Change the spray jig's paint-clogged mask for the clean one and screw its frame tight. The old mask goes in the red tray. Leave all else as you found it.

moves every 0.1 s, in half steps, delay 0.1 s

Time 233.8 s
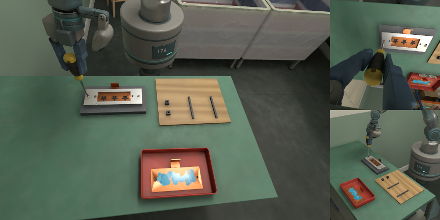C559 R445609344493598481599504484031e481495430

R501502494500550498500
R499502496499550498500
R498502496499550498500
R497502499497546499500
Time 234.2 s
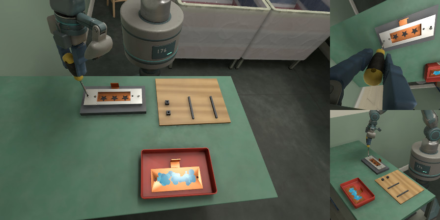C559 R444609342487598485585503448031e483496427

R499502503499528498500
R500502503499510498500
hold
hold
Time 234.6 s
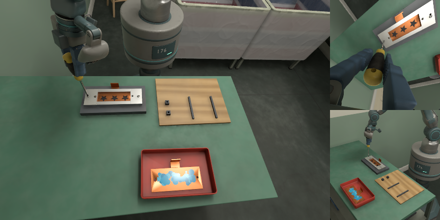C559 R444609342485598487575503434031e483496426

hold
hold
hold
hold
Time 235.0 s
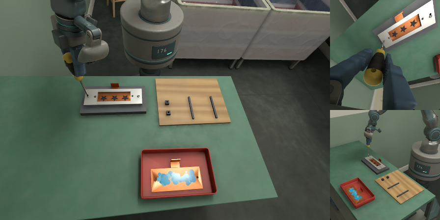C559 R444609342485598487575503434031e483496426

hold
hold
hold
hold
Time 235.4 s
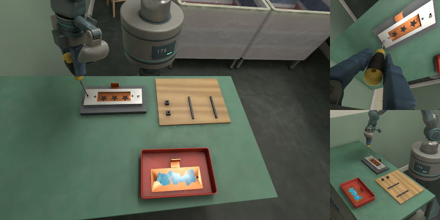C559 R444609342485598487575503434031e483496426

hold
hold
hold
hold
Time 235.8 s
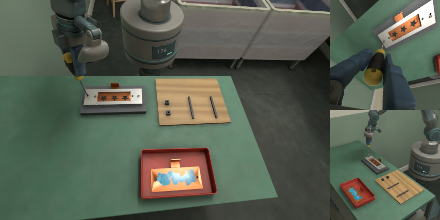C559 R444609342485598487575503434031e483496426

R497502497500530500500
R493502492500560500500
R491502492500570500500
R491502496499570502500
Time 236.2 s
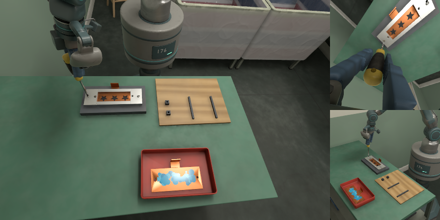C559 R443609340482598493553504415031e483498423

R490502497497572501500
R490502498497572501500
R489502502498572501500
R488502503498572502500
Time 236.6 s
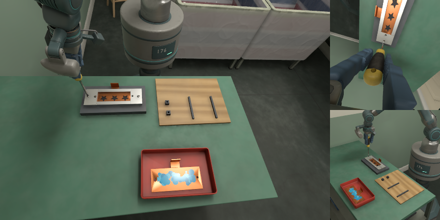C559 R441609339481598503502504400031e482501418

R488502505498572502500
R489502504498572502500
R489502506499572503500
R490502507499572503500
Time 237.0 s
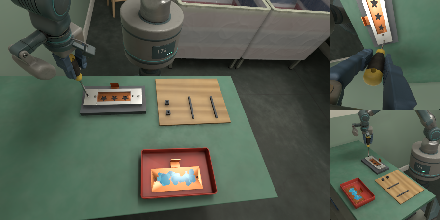C559 R439609340485598513450504414031e479505413

R489502509499572503500
R492502512498572504500
R495502512499572504500
R499502509499568504500
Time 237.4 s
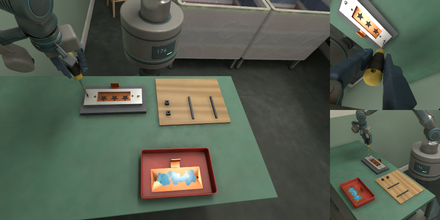C559 R437609342494598519412504452031e475509410

R499502506501542503500
R501502504499514502500
hold
hold
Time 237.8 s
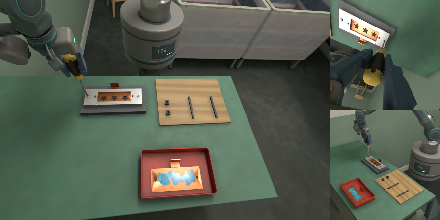C559 R437609342498598520403503476031e473510410

R500502502500500500500
hold
hold
hold
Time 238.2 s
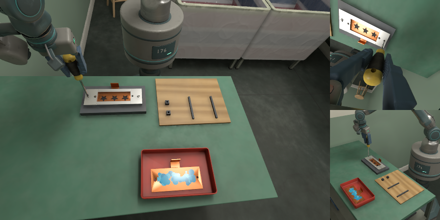C559 R437609342499598520403504476031e473510410

hold
hold
hold
hold
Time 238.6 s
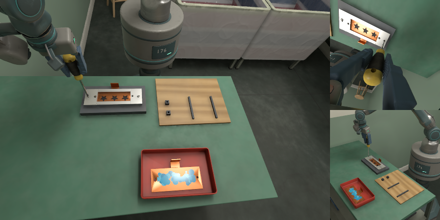C559 R437609342499598520403503476031e473510410

hold
hold
hold
hold
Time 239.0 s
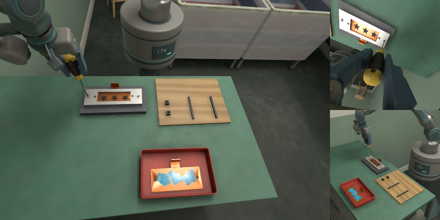C559 R437609342499598520403503476031e473510410

hold
hold
hold
hold
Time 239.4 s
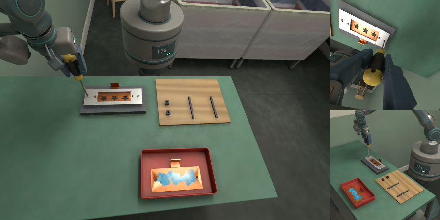C559 R437609342499598520403503476031e473510410

hold
hold
hold
hold
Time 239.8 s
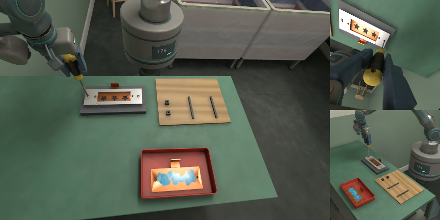C559 R437609342499598520403503476031e473510410

hold
hold
hold
hold
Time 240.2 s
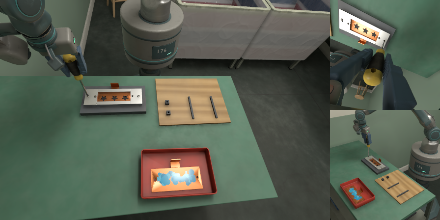C559 R437609342499598520403503476031e473510410

hold
hold
hold
hold
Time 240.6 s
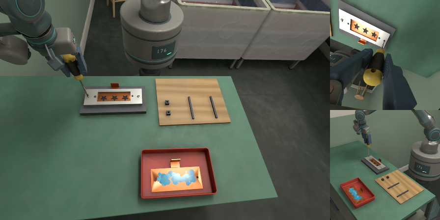C559 R437609342499598520403503476031e473510410

hold
hold
hold
hold
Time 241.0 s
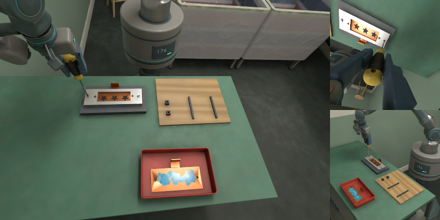C559 R437609342499598520403503476031e473510410

hold
hold
R501494502
R503488503500492500500
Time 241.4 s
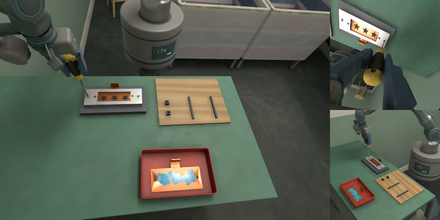C559 R437609342499598520403503476031e473510410

R509486498500450500500
R512492493500406500500
R516496494500388500500
R515496496500384500500
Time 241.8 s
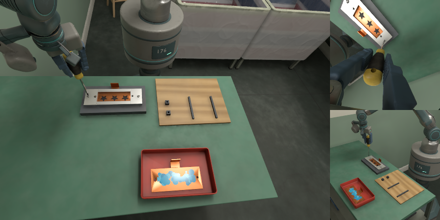C559 R439608341489598518424503435031e476508411

R514494501499384499500
R515496503499384498500
R514498506499384498500
R515498509500384498500
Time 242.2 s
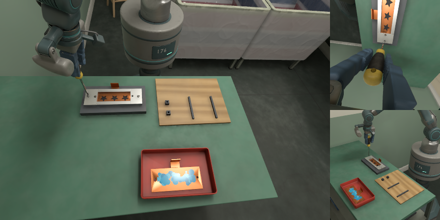C559 R442608340479598503502503400031e482501418

R513496512500386498500
R510496514501388498500
R506496516501394498500
R504496516500398500500
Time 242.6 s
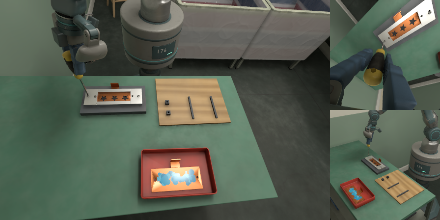C559 R444608342485598486577503436031e483496427

R501498516500398500500
R500496515500400500500
R497496513500400498500
R494496512500398498500
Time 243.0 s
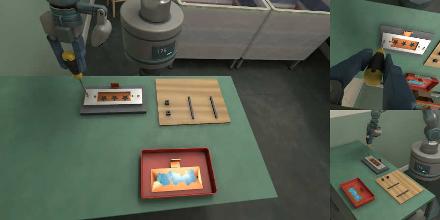C559 R444608345498598479600503505031e481494431

R492498513500394500500
R492498512500390500500
R489496510500386500500
R486496506500382500500
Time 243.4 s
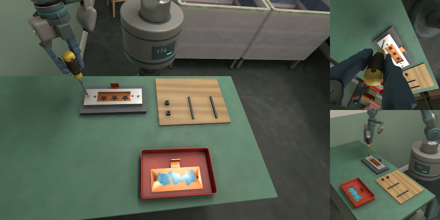C559 R442608347514598485565503576031e476497429

R486498505500382500500
R487498501497384499500
R490496502498392498500
R494498502500432500500
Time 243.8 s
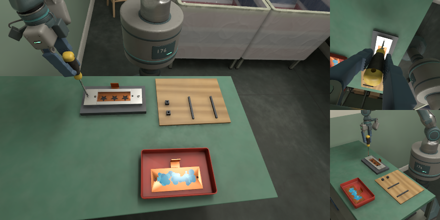C559 R439608347521598500484503599031e470503422

R499500502499476502500
R500504504
R500506504
hold
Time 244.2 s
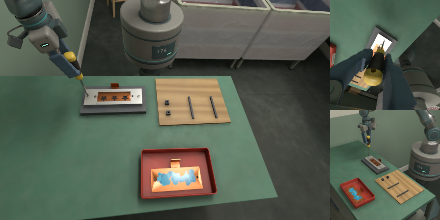C559 R438609347520598504464503593031e469505419

hold
hold
hold
hold
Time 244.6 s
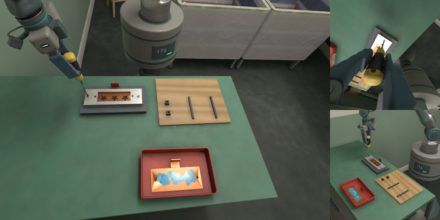C559 R438609347520598504464503593031e469505419

hold
hold
hold
hold
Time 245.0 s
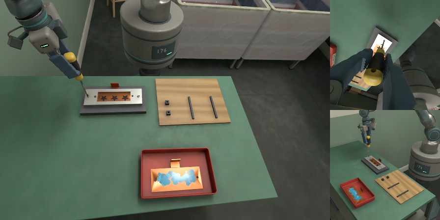C559 R438609347520598504464503593031e469505419

hold
hold
hold
hold
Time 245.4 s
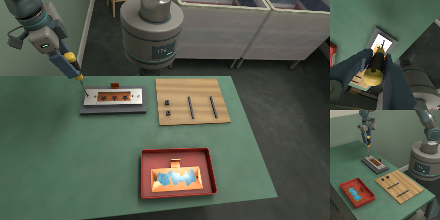C559 R438609347520598504464503593031e469505419

hold
hold
R510500508500548500500
R519502512500598500500
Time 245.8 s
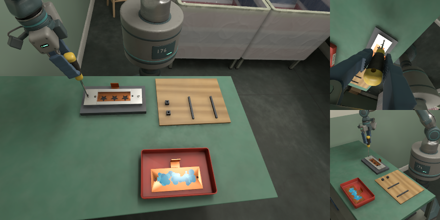C559 R439609347520598503468503595031e469505419

R522502509500616500500
R522502502504616498500
R522502496505616497500
R519502494505616496500
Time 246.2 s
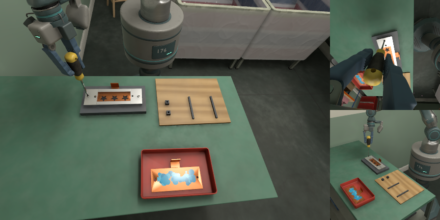C559 R442609348514598485551505586031e474498427

R516502491502612496500
R512502489501608496500
R508502489501602494500
R506502487500598494500
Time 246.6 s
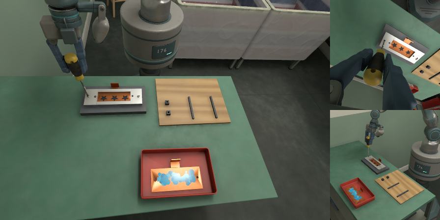C559 R445609345498598479598506519031e480495431

R501502486498598496500
R499502486498600496500
R494502487499602496500
R492502488498604496500
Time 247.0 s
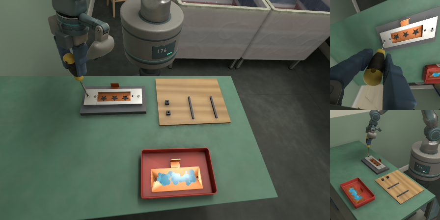C559 R444609342485598486585505447031e483496427

R489502488496608498500
R485500492496614502500
R482500495495616502500
R479500500496616501500
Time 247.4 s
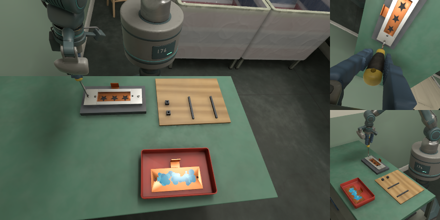C559 R442609340479598502518505402031e482500419

R480500502496616502500
R481500509497616505500
R483500513498616505500
R488500515499616506500
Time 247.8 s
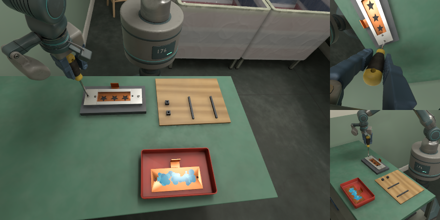C559 R438609340488598517436505424031e478507411

R495500514499608504500
R498500511499568506500
R500500504499524504500
hold
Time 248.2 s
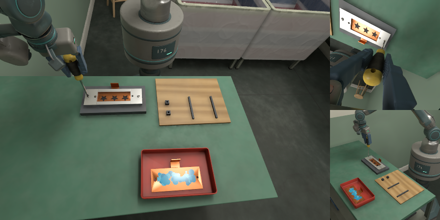C559 R437609342499598521403504476031e473510410

hold
hold
hold
hold
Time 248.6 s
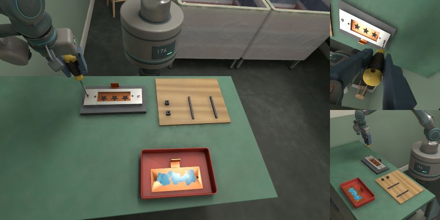C559 R437609342499598521403504477031e473510409

hold
hold
hold
hold
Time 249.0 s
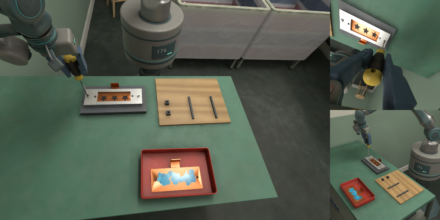C559 R437609342499598521403504477031e473510409

hold
hold
hold
hold
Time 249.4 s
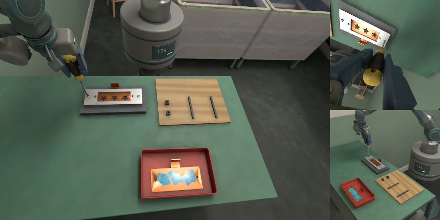C559 R437609342499598521403504477031e473510409

R499494504500500500500
R501488502500492500500
R507486498500450500500
R514490493500406500500
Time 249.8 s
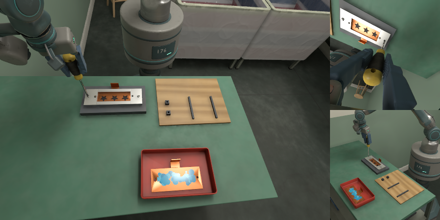C559 R437609342498598521405504470031e473510410

R516496494500386500500
R514498497500384500500
R514496501499384499500
R515496503499384498500
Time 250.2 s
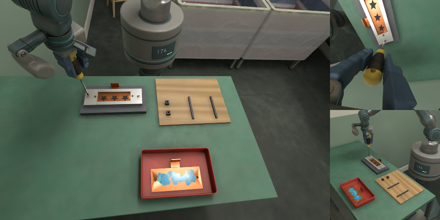C559 R440608340482598512459504409031e479505413

R514496506499384498500
R513496509500384498500
R511496512500386498500
R510496514501390498500
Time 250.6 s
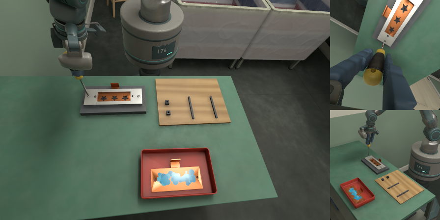C559 R443608341480598494544504410031e483499422

R508496514500394500500
R506496514500400500500
R501498516502402499500
R499498513502402499500
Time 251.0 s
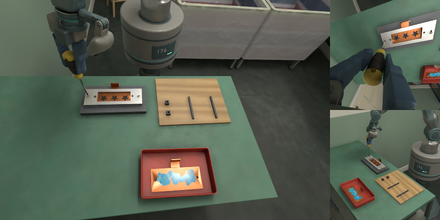C559 R444608344489598482594504467031e483495430

R497496513500402500500
R495496512500400500500
R494496513500398498500
R492498512501394498500
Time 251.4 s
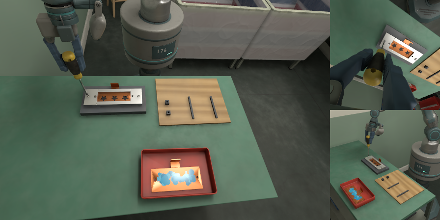C559 R443608346504598480592504540031e479495431

R488496509500388500500
R486498507498384499500
R488498504499382498500
R487496501498382501500
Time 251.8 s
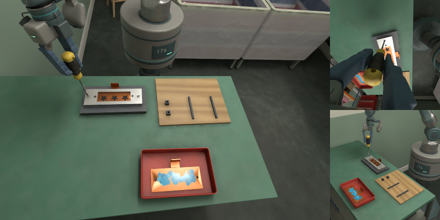C559 R441608348519598490531503595031e473499426

R488496502498386500500
R494498502500424500500
R498500501500470500500
R501504504
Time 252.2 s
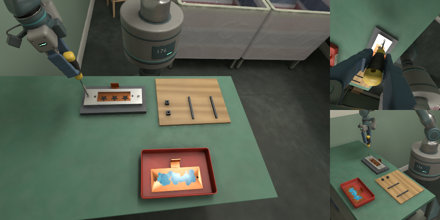C559 R439608347521598504465503594031e469504419

R500506504
hold
hold
hold
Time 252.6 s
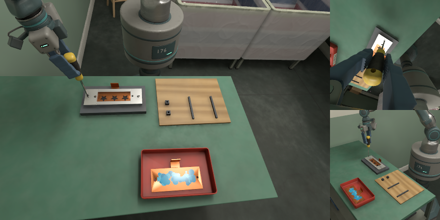C559 R438609347521598503465504593031e469505419

R500500504
hold
hold
hold
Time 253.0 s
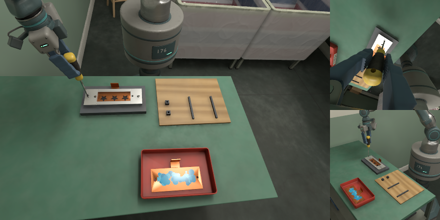C559 R438609347521598503465505593031e469505419

hold
hold
hold
hold
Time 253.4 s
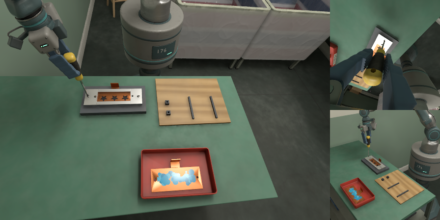C559 R438609347521598503465505593031e469505419

hold
hold
hold
hold
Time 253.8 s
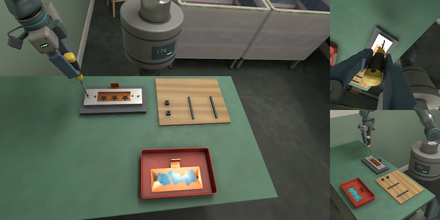C559 R438609347521598503465505593031e469505419

R510500508502548501500
R519502512501598503500
R522502509500616502500
R522502504502616498500
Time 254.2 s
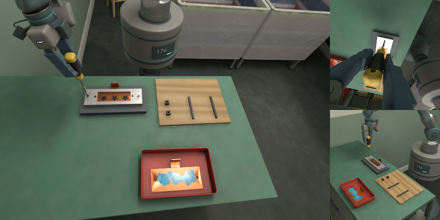C559 R441610348519598492510507599031e471501423

R520502496505616495500
R519502494505616496500
R516502491504610495500
R512502492501604496500
